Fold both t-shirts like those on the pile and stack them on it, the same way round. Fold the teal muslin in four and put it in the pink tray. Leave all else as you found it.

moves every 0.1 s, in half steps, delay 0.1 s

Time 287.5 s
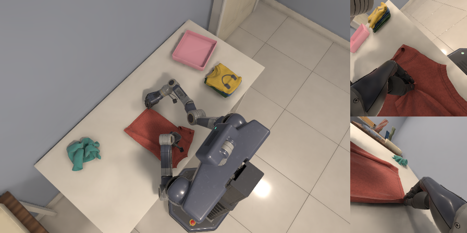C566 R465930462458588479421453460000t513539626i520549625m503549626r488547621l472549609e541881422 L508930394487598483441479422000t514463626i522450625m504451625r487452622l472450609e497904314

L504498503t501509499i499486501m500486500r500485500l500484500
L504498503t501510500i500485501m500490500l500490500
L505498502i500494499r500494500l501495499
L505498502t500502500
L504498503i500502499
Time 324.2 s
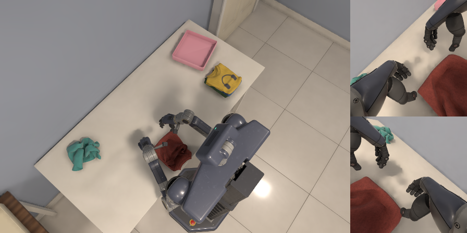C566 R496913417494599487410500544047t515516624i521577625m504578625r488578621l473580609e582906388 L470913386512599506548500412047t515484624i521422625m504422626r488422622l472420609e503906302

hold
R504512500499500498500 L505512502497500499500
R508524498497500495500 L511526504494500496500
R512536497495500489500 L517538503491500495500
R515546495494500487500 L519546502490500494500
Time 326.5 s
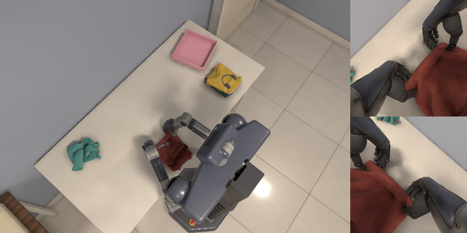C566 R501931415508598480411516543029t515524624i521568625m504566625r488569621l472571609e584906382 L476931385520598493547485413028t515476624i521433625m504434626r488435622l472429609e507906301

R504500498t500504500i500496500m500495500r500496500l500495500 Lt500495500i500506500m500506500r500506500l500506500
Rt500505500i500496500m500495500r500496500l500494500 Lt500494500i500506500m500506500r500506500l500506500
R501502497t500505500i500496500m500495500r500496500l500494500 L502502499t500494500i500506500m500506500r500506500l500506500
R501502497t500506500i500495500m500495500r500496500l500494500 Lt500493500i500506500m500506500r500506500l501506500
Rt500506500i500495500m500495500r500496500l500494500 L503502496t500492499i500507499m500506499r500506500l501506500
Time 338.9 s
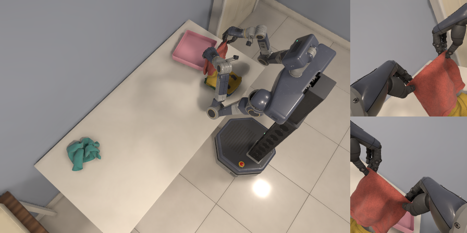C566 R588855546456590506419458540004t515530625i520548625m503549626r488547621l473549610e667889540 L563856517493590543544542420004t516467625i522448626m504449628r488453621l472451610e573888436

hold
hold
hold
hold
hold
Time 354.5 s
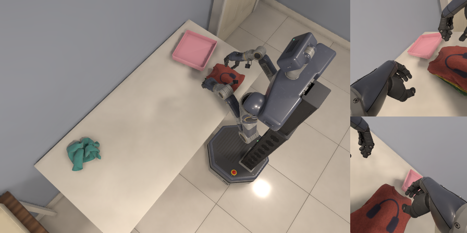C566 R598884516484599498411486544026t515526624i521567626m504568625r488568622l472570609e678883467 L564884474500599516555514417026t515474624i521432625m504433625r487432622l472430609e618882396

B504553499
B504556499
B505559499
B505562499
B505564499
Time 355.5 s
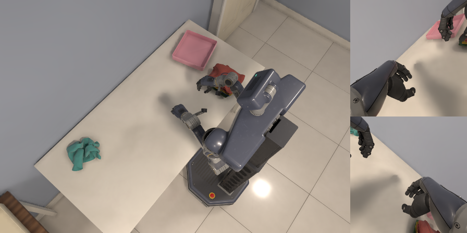C566 R549884468484599498411486544026t515526624i521567626m504568625r488568622l472570609e630883420 L515884426500599516554514417026t515474624i521432625m504433625r487432622l472430609e570882349

B506572499
B506572499
B505572499
B505572499
B505571499
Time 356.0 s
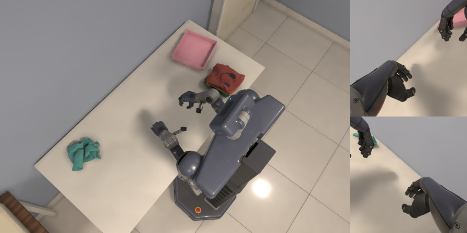C566 R521884440484599498412486545026t515526624i521567626m504568625r488568622l472570609e601883392 L487884398500599516554514417026t515474624i521432625m504433625r487432622l472430609e541882321

B506569499
B506568499
B505566499
B505564499
B505561499
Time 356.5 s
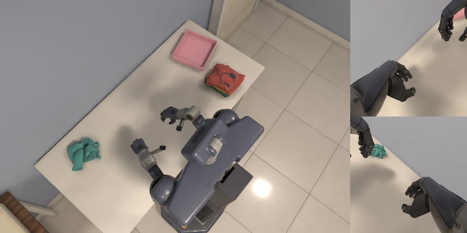C566 R494884414484599498412486545026t515526624i521567626m504568625r488568622l472570609e574883365 L459884372500599516553514416026t515474624i521432625m504433625r487432622l472430609e513882294

B504558499
B504555499
B504552499
B504549499
B503545500
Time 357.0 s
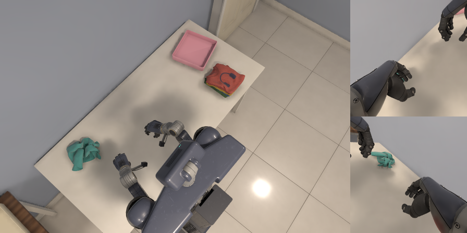C566 R472884392484599498412486545026t515526624i521567626m504568625r488568622l472570609e551883343 L437884351500599516553514416026t515474624i521432625m504433625r487432622l472430609e490882273

B503541500
B503537499
B503532499
B502527500
B502523500
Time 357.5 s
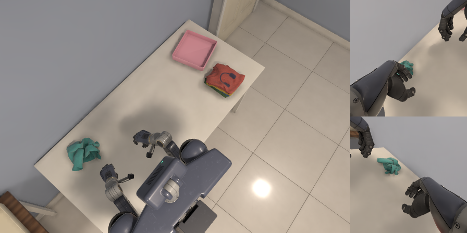C566 R457884378484599498412486545026t515526624i521567626m504568625r488568622l472570609e535883328 L422884337500599516553514416026t515474624i521432625m504433625r487432622l472430609e474882257

B501518500
B501513500
B501509500
hold
hold
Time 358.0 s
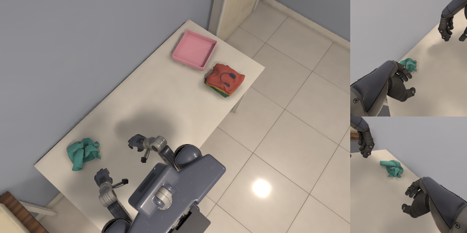C566 R451884373484599498412486545026t515526624i521567626m504568625r488568622l472570609e529883321 L416884331500599516553514416026t515474624i521432625m504433625r487432622l472430609e467882251

hold
hold
hold
hold
R483504506t500497500i500503500m500503500r500503500l500504500 L482504504t500504500i500496500m500496500r500496500l500496500
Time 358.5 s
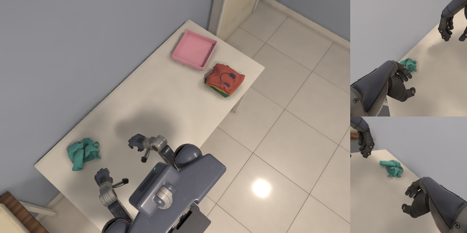C566 R451884373484599498412486545026t515526624i521567626m504568625r488568622l472570609e528883321 L417884332500599516553514416026t515474624i521432625m504433625r487432622l472430609e467882251

R463510520501498502500t500492500i500508500m500507500r500507500l500508500 L462510514501502502500t500508500i500492500m500492500r500492500l500493500
R444514531501496502500 L442516522503502501500t500507500i500493500
R431518536502496504500 L426518527503502501500
R425518538502496504500 L421520529504502503500
R427518538502496504500 L423520528504502503500
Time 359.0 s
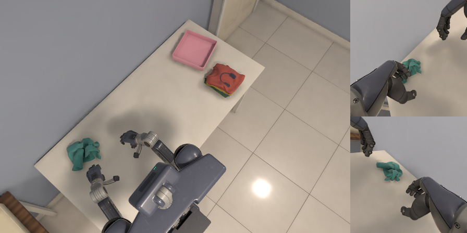C566 R438888381482598498411485543041t515519624i521575626m504575625r488575622l472577609e524884332 L402888338499598517551515415041t515481624i521425625m504425625r487424622l472423609e453884252

R427518538502496504500 L424518528504502503500
R427520538503496505500 L424518528505502502500
R427518538503494505500 L424520528
R427518538 L425520529504502503500
R428520539502496504500 L424518530504504503500e429476505
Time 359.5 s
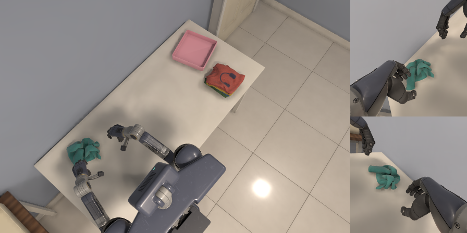C566 R417893392480598499409482538042t515519624i521575626m504575625r488575622l472577609e514882349 L381894346499598520549518415042t515481624i521425625m504425625r487424622l472423609e431882253

R430518538503496505500 L427518529504504503500e434474505
R445514529503496505500 L443514521
R464508517 L462510514504500503500
R484502508 L483504506
hold
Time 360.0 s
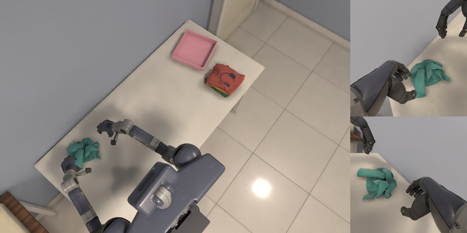C566 R402898400478598499409480536042t515519624i521575626m504575625r488575622l472577609e504877360 L365898353498597522547520414042t515481624i521425625m504425625r487424622l472423609e416876255

hold
R502500499
hold
hold
L504500500
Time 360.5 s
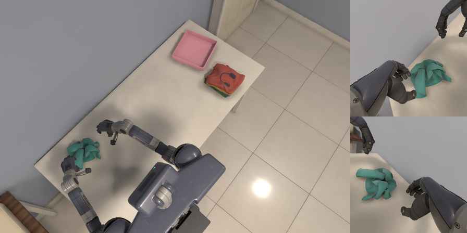C566 R401898401478597499409479536042t515519624i521575626m504575625r488575622l472577609e504877361 L364898353497597523547521414042t515481624i521425625m504425625r487424622l472423609e416876255

hold
hold
hold
R491510495501502497500t500506500i500494500m500495500r500495500l500495500 L504500498500506500500t500495500i500504500m500505500r500505500l500505500
R479524493500506496500 L504500498498512501500
R469536491502508495500t500502500i500499500m499500500 L503502496498516501500i500504500
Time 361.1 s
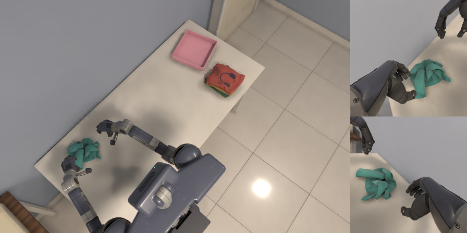C566 R401899400478598500409480536039t515520624i521574626m504574625r488574622l472576609e503877361 L365898353498597523546521414040t515481624i521426625m504426625r487425622l472424609e416876255

R462544490501510493500t500506499i500497499m500499499 L504504498498520501500t500497500i500501500m500501500
R459548489500512491500t500499500i500499500m500499500 L506506499498524501500t501492498i500504499m500502499
R461550488502514490500t500505499i500496499m500497500 L508506498496526502500t500498500i500501500m500501500
R463550487502516490500t501509498i500494499m500497500 L507506497496528502500t500502500
R466550490502516490500t500499500i500501500m500499500 L507508497496530502500t499504501
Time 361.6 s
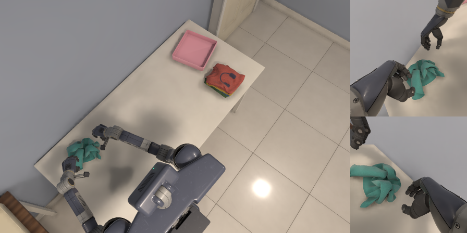C566 R390911398487599502412487546030t515525624i521569625m504570625r488570622l472573609e495874362 L366900352501598520527519406026t516472623i521431625m504431625r487429622l472428609e412873254

R474550493502514490500 L508510498497534504500m500499500
R483546493501512493500 L511510499497536504500
R490542494500508496500 L513510498497534504500
R493538495499506498500 L510508497497534504500
R496534497499506498500 L510508497498534505500
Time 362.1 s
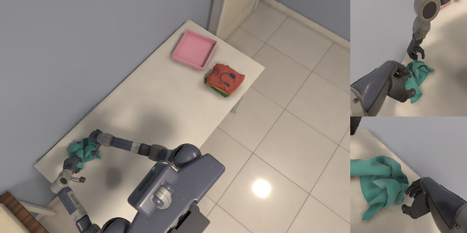C566 R384925396495600503417494556030t515525624i521569625m504569625r488570622l472573609e484869361 L368903352504599516496517401031t515476624i521430625m504430625r487429622l472428609e406869256

R496528497499504498500 L510508497498534505500
R499522498499504498500 L510508497497528504500
R500514500 L506506499499518503500
hold
Rr500497500l500497500 L504500498500502500500
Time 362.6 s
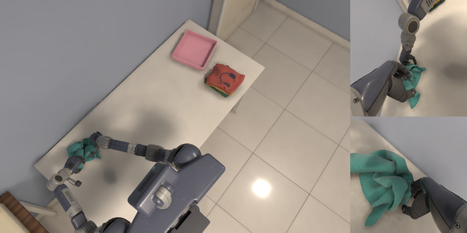C566 R382932396497600503419496559031t514523624i521569625m504569625r488570622l472573609e480866360 L370905351504599514468514406031t515476624i521430625m504430625r487429622l472428609e401866259

Rt501505500i500498500m500499500r500494500l500494500
Rt501509498i500496499m500498499
Rt501511498i500495499m500497499
Rt501509498i500496499r500498500l501498500
R504502500500500500500t501505499i500497500m500498500 L503498501
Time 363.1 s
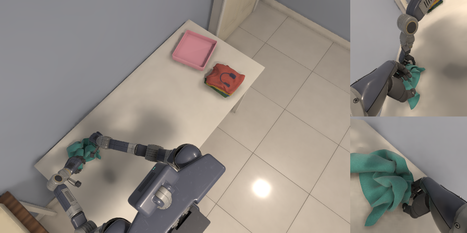C566 R382932396497600502419496559021t515531623i521566624m504567624r488565622l472567609e480866360 L370905351505599514467514407031t515476624i521430625m504430625r487429622l472428609e401866259

Rt500503500i500497500m500498500r500498500l500498500
Rt500502500m500498500l500498500
Rt500503500i500497500m500497500r500498500l500497500
Rr500497500
Rt500503499i500497499m500498500l500498500
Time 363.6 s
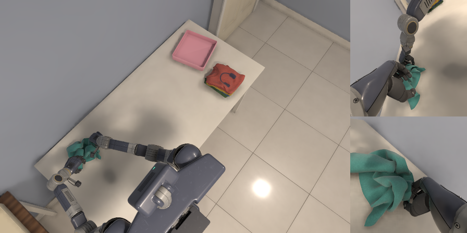C566 R382932396497600502419496559012t516536622i521562624m504564624r488562622l473564609e480866360 L370905351505599514468514406031t515476624i521430625m504430625r487429622l472428609e401866259

Rt500503499m500498500r500497500l500498500
Ri500498500m500498500l500498500
hold
R504502498t500501500l500499500
Rt500502500i500498500m500499500r500499500l500499500
Rl500499500
Rt500502500i500498500m500498500r500499500l500498500
Rt500502500r500499500
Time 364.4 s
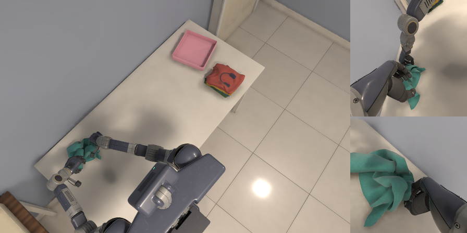C566 R382932396497600503419496559003t516541621i521557624m504559624r488557622l472559609e480866360 L370905351505599514468514406031t515476624i521430625m504430625r487429622l472428609e401866259

Ri500498500m500498500r500498500
Rt500503499m500498500l500499500
Ri500497499r500498500l500498500
hold
Rm500499500
R504500500
R507490501500496500500
R511478504502490504500
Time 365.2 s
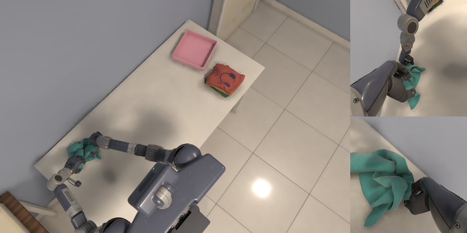C566 R382932396497600502419496559000t516541622i521557624m504556624r488555622l472556609e480866360 L370905351505599513468514406031t515476624i521430625m504430625r487429622l472428609e401866259

R515466508503482507500
R520462510503474507500t500503500
R524466513502470508500
R525470515501468511500r500499500
R526474516501468511500t501504499i500496499m500499500l500499500e536506525
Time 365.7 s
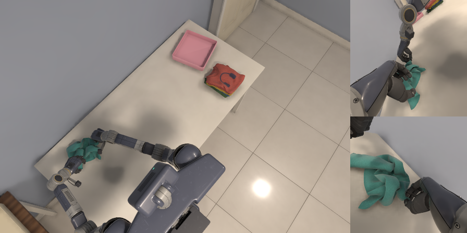C566 R387924398490599503409489540000t515542622i521557624m504556624r488555622l472556609e489871362 L370905351505599514468514406031t515476624i521430625m504430625r487429622l472428609e401866259

R527478518503468510500 Le493494499
R530480521503468510500r500499500l500499500
R533482522503468510500i499495499m500499500l500499500
R535488523503468510500
R535490523501468511500m500499500r500499500
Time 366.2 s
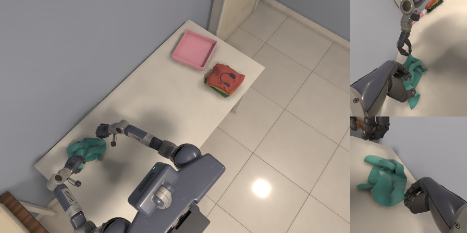C566 R394919404480598501403480511000t516542622i521557625m504555624r488553622l472555609e499872367 L370905351505599514468514406031t515476624i521430625m504430625r487429622l472428609e400865259

R529494519502474508500t500505498m500499500l500499500
R520496513501482506500i500495499
R512498506m500499500r500499499
R505498502500498500500t501506498
Ri500495498l500499500
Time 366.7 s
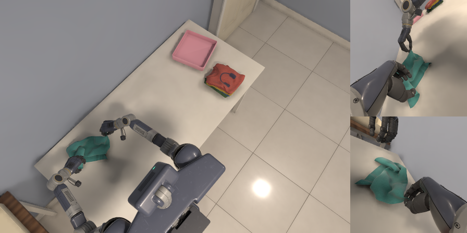C566 R399918408474597498404474494000t515542622i521556625m504554624r488551621l472554609e502872370 L370905351505599513468514406031t515476624i521430625m504430625r487429622l472428609e400865259

Rm500499500
Rr500499500
hold
R503498496
hold
R504498498
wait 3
L519504511498504501500
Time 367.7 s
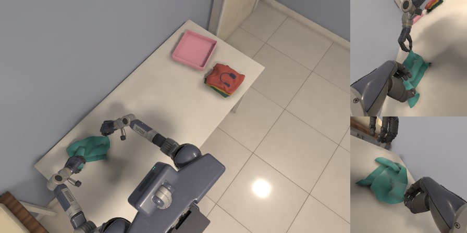C566 R400918407474597498404474494000t516542622i521556625m504553624r488550621l472553609e502872370 L370905351505599513468514406031t515476624i521430625m504430625r487429622l472428609e400865259

L537512526496506502500
L556524542495510503500
L566532550493512503500
L568540549493512503500
L566546546493512503500
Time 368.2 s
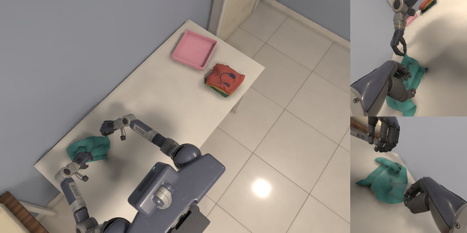C566 R400918407474597498404474494000t516542622i521556625m504553624r488550621l472553609e502872370 L381910359504600509461510409031t515476624i521430625m504430625r487429622l472428609e402865264

L565554542495512503500
L558558537496510502500
L543550526498506501500e508498530
L528534516499504503500
L514516506
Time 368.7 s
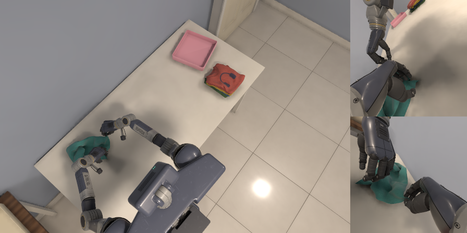C566 R400918408474597498404474494000t516542622i521556625m504553624r488550621l472553609e502872370 L397925370503600503452504412031t515476624i521430625m504430625r487429622l472428609e405866275

hold
hold
hold
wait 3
L499496498
hold
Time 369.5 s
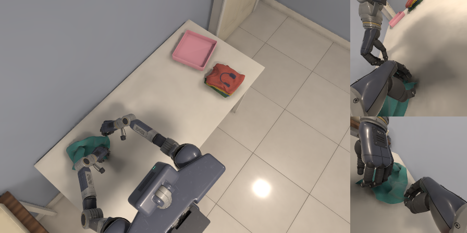C566 R400918407474597498404474494000t516542622i521556625m504553624r488550621l472553609e502872370 L399927371502600503451503413031t515476624i521430625m504430625r487429622l472428609e405866276

hold
hold
L501506497
L501512497
L502514499
L502514499
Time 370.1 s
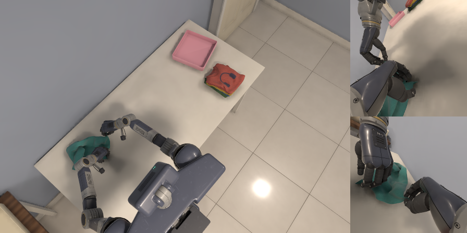C566 R400918407474597498404474494000t516542622i521556625m504553624r488550621l472553609e502872370 L398928371502600503451503413031t515476624i521430625m504430625r487429622l472428609e406866276

L502514499
L502514499
L501508497
L501502497
hold
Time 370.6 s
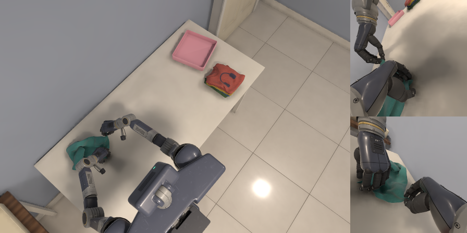C566 R400918407474597498404474494000t516542622i521556625m504553624r488550621l472553609e502872370 L398932371502600503451504413031t515476624i521430625m504430625r487429622l472428609e407866277

hold
Lt500495500i500504500m500505500r500505500l500505500
hold
Lt500495500i500504500m500505500r500505500l501505500
Lt500496500i500504500m500505500r500505500l501505500
Lt500496500i500504500m500505500r500505500l500505500
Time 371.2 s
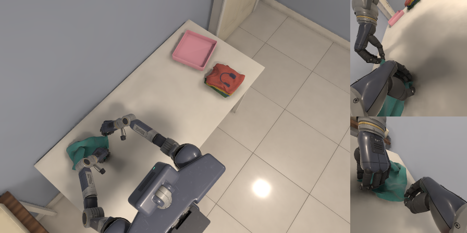C566 R400918407474597498404474494000t516542622i521556625m504553624r488550621l472553609e502872370 L398932371501600503451503413022t515472624i521434625m504435625r487434622l472433609e407866277

Lt500496500i500504500m500505500r500505500l500504500
Lt500495500i500504500m500505500r500505500l500505500
Lt500495500i500504500m500505500r500505500l500505500
Lt500495500i500504500m500505500r500506500l500505500
Lt500495500i500505500m500505500r500506500l500505500
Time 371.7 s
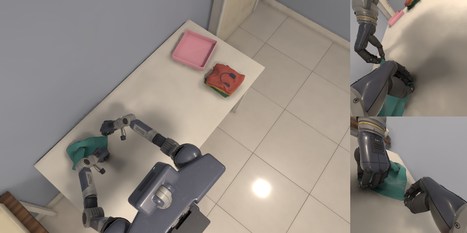C566 R400918407474597498404474494000t516542622i521556625m504553624r488550621l472553609e502872370 L398932371501600503451503413009t515466625i521441625m504443625r487442622l472441609e407866277

Lt500495500i500505500m500505500r500506500l500505500
Lt500494500i500505500m500505500r500506500l500505500
Lt500494500i500505500m500506500r500506500l500505500
Lt500492499i500505499m500506499r501505499l500504500
Lt500491499i500506499
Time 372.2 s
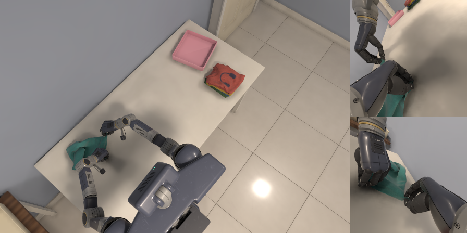C566 R400918407474597498404474494000t516542622i521556625m504553624r488550621l472553609e502872370 L398932371501600503451504413000t515462626i521447626m503449627r487451622l472449609e407866277

Lt500493498i499503499m501504498
Lt500489496i499505498m501506497
Lt501482495i499510497m501507497
Lt501480494m501507497
hold
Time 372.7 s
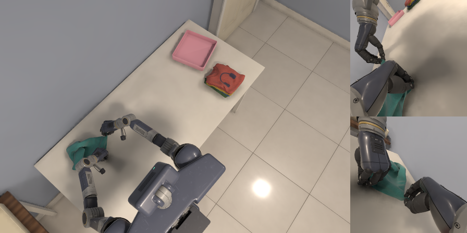C566 R400918407474597498404474494000t516542622i521556625m504553624r488550621l472553609e502872370 L398932371501600503451503413000t516460626i522450626m504450627r488453621l472451609e406866277

hold
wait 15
L501486493501498497500
L501468488505496496500
L497452479511494495500
L493444468516492492500
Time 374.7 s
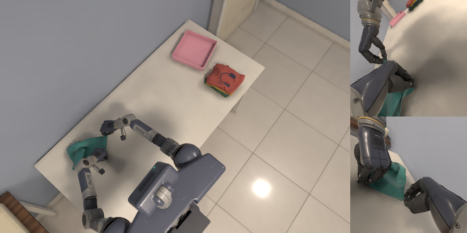C566 R400918408474597498404474494000t516542622i521556625m504553624r488550621l472553609e502872370 L398929370503600505452506412000t516459626i522449626m504449627r488453621l472451609e406867275

L488446457518492491500
L484454452518490491500
L485468460514492493500
L489480472509494496500
L495490485
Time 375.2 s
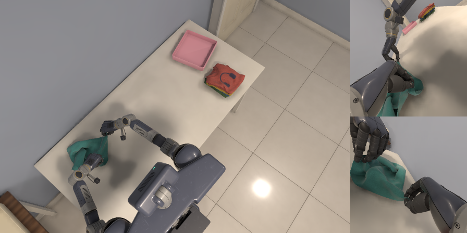C566 R400918407474597498404474494000t516542622i521556625m504553624r488550621l472553609e502872370 L395916361509597521461523411000t516459626i522449626m504449627r488453621l472451609e412874260

hold
hold
hold
hold
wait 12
R509482496500496504500 L494484492505500497500
